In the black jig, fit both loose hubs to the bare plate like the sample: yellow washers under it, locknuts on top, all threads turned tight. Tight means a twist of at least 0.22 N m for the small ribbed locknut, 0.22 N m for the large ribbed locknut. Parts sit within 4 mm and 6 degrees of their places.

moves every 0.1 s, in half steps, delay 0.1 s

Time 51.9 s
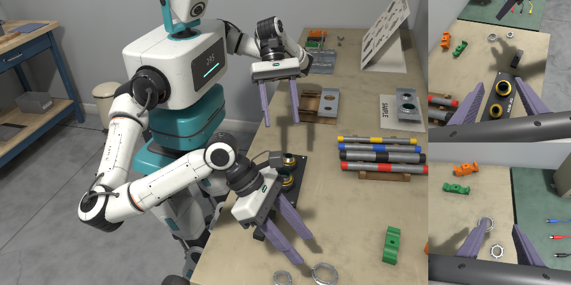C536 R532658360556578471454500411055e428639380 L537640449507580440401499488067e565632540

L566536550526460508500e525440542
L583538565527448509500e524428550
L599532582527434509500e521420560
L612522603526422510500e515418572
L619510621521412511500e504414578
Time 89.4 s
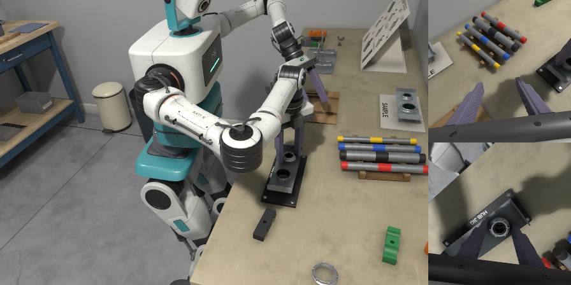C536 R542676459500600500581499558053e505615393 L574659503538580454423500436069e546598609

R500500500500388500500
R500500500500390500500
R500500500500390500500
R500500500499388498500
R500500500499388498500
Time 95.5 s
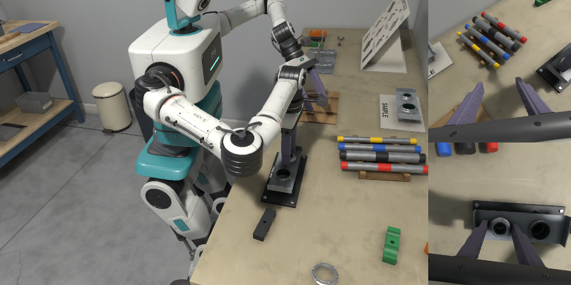C536 R542677459500600500478500402052e505618394 L574659503538580454423500436069e546598609

R500500500500388500500
R500500500500390500500
R500500500500390500500e500486497
R500500500500388500500
R500498500499388498500
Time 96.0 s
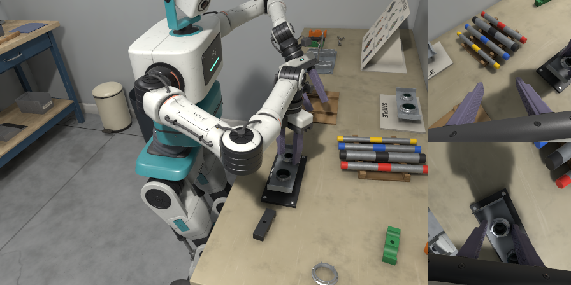C536 R542677459500600500574500432052e505616393 L574659503538580454423500436069e546598609

R500500500500388500500
R500500500500388500500
R500500500500390500500
R500500500500390500500
R500500500500388500500
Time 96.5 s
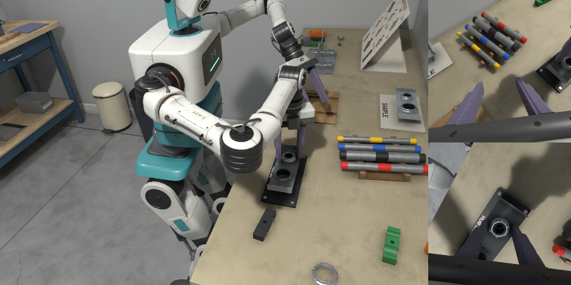C536 R542677459500600500595500530052e505615393 L574659503538580454423500436069e546598609

R500500500500388500500
R500500500500388500500
R500500500500390500500
R500500500499390498500
R500500500499388498500
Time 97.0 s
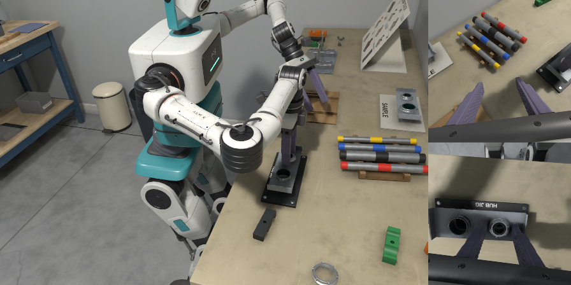C536 R542677459500600500522500598052e505615393 L574659503538580454423500436069e546598609

R500500500500388500500e500492500
R500500500500388500500
R502500499500396500500
R500500500500436500500
R500500500500478500500
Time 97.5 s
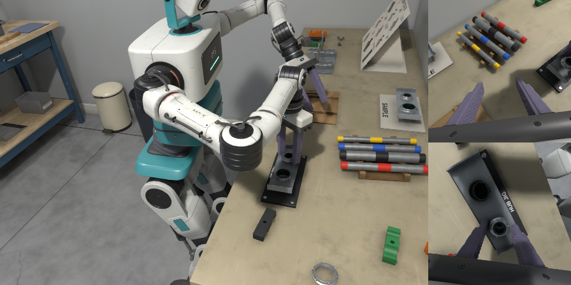C536 R542677459500600501437500578052e505614393 L574659503538580454423500436069e546598609

hold
R499500498500500500460
R500500500500500500460
R500500500500500500460
hold
R500500500500500500490
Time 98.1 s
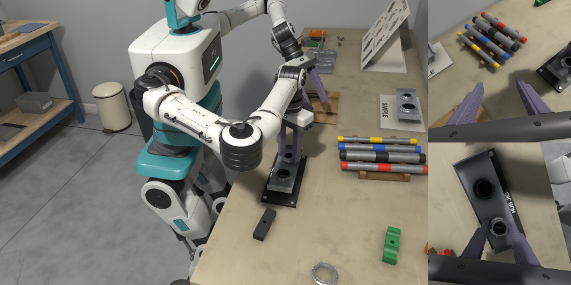C536 R542677459500600501436500576044e505614393 L574659503538580454423500436069e546598609

R500500500500500500490
R500500500500500500490
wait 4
R500500500500546500500
R500500500500594500500
R500500500500610500500
R500500500500610500500
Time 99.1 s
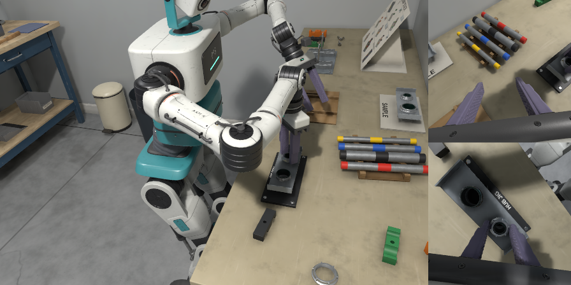C536 R542677459500600500485500599044e505614393 L574659503538580454423500436069e546598609

R498500501501612502500e501500502
R498500501501612502500
R498500501500612500500
R500500500500612500500
R501500502501612502500
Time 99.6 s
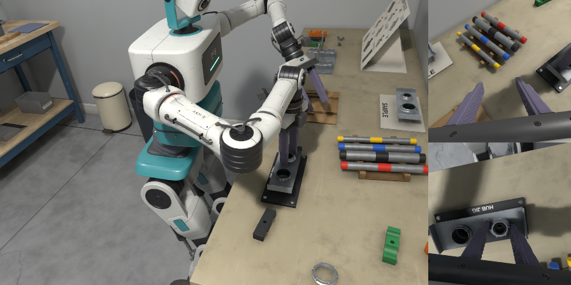C536 R542677459500600500578500563042e505615393 L574659503538580454423500436069e546598609

R501500502501612502490
R500500500500610500490e500500500
R500500500500610500490
R500500500502612499500
R500500500500612500500
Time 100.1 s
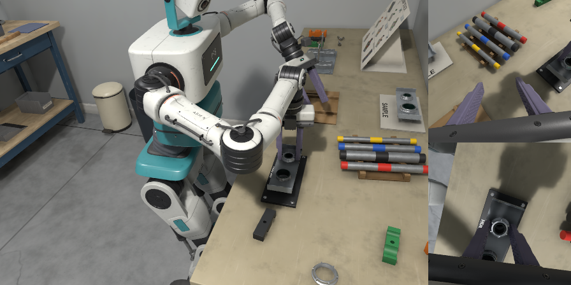C536 R542677459500600500593500464042e505616393 L574659503538580454423500436069e546598609

R500500500500612500500
R500500500500612500500
R500500500500612500500e500500500
R500500500500612500500
R500500500500612500500
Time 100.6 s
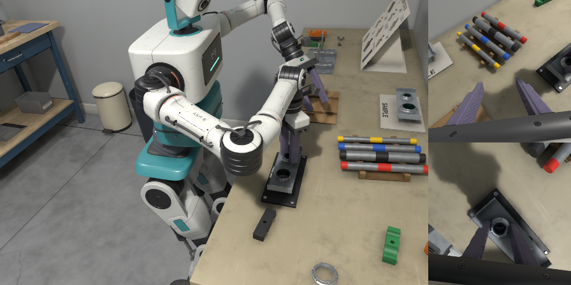C536 R542677459500600500515500401042e505617394 L574659503538580454423500436069e546598609

R500500500500612500500
R500500500500610500500
R500500500500610500500
R501500502500612500500
R501500502500612500500e500502500
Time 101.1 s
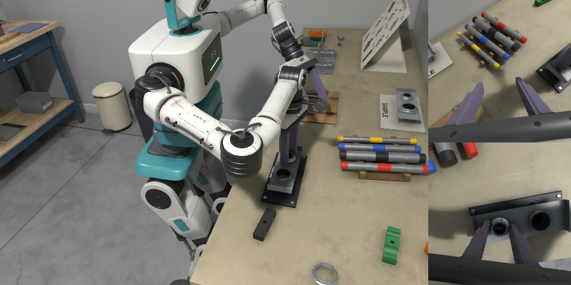C536 R542677459500600500422500437042e505619394 L574659503538580454423500436069e546598609

R501500502500612500500
R501500502500604500511
R501500502502566499500
hold
R500500500
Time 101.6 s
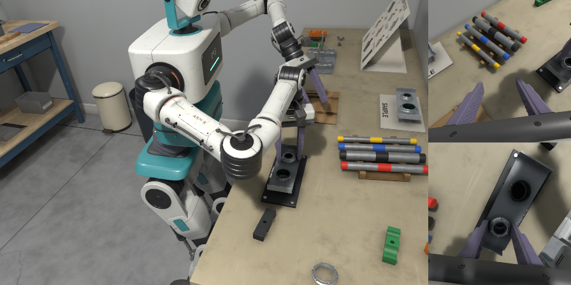C536 R542677459501600501400500503053e505620394 L574659503538580454423500436069e546598609

R500500500500492500500
R499500498500456500500
R500500500500418500500
R500500500500400500500
R500500500500398500500
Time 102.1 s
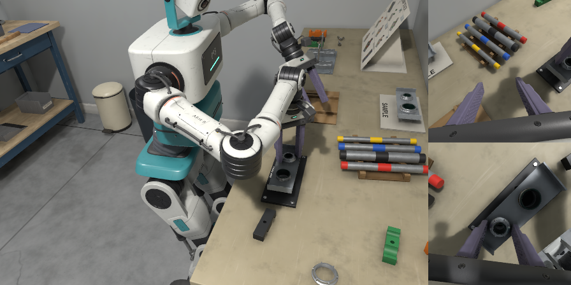C536 R542677459500600501411500454053e505619394 L574659503538580454423500436069e546598609

R500500500499398498500
R500502500499398498500
R500502500500396500500
R500500500500396500500e500486497
R500500500500398500500
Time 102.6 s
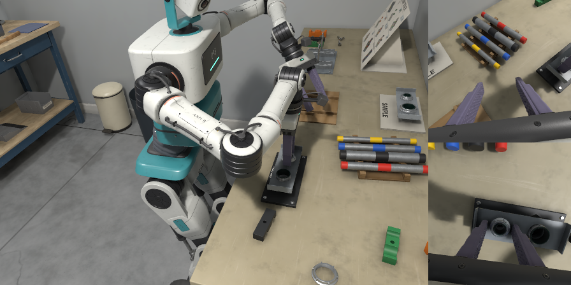C536 R542677459500600500488500401053e505618393 L574659503538580454423500436069e546598609

R500500500500398500500
R500500500500396500500
R500500500500396500500
R500500500500398500500
R500500500500398500500
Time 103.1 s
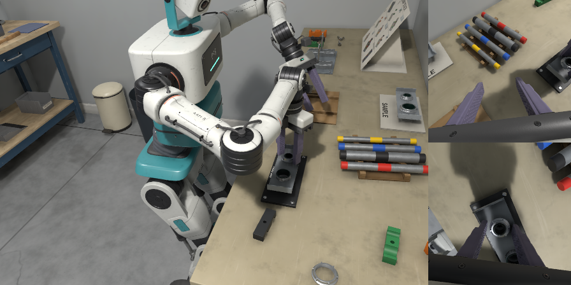C536 R542677459500600500575500433053e505616393 L574659503538580454423500436069e546598609

R500500500500396500500
R500500500500396500500
R500500500500398500500
R500500500500398500500
R500500500500396500500
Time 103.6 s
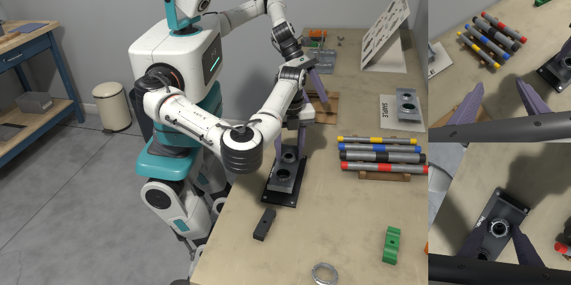C536 R542677459500600500597500524053e505616394 L574659503538580454423500436069e546598609

R500500500500404500500
R500500500500440500500
R500500500500478500500
hold
R500500500500500500460
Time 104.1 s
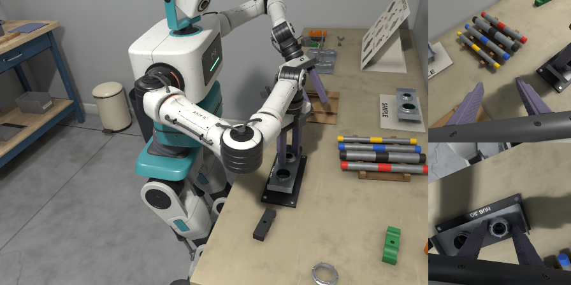C536 R542677459500600500576500565053e505615393 L574659503538580454423500436069e546598609

R500500500500502500460
R500500500500502500460
hold
R500500500500500500460
R500500500502500499490
R500500500502500499490
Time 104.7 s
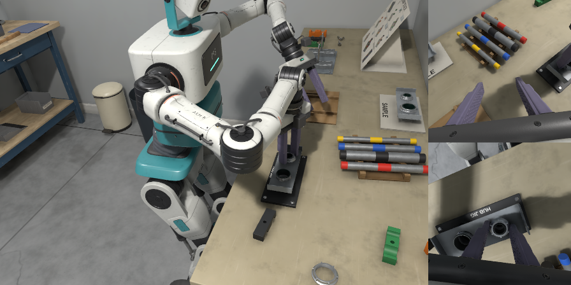C536 R542677459500600500576500565043e505616393 L574659503538580454423500436069e546598609

R500500500500500500490
hold
hold
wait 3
R501500502500542500500e501496502
R501500502500584500500
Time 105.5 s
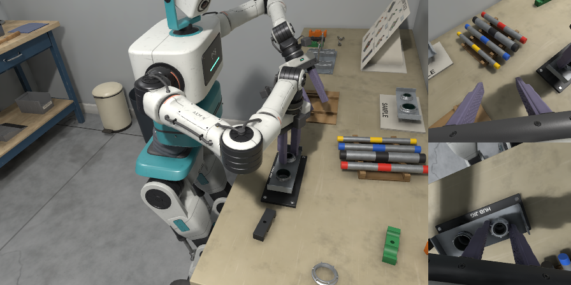C536 R542677459500600500579500562043e505615393 L574659503538580454423500436069e546598609

R500500500500598500500
R500500500500598500500
R500500500500600500500
R500500500500600500500
R500500500500600500500e501500502
